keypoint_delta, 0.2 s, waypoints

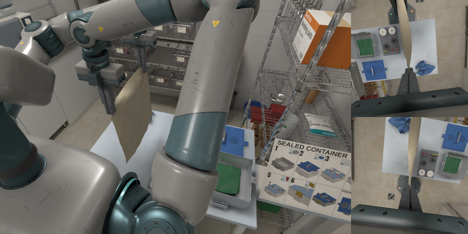R -209 434 505, 0 100 -1, 97 -1 -26, 2. L -137 443 795, 1 100 0, -97 1 25, 2. Base. Camera 912, 1 68 74, 100 -2 0

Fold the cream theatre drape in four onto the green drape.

R500500499495499501504499498 L500500499496499502504499500 B500500500
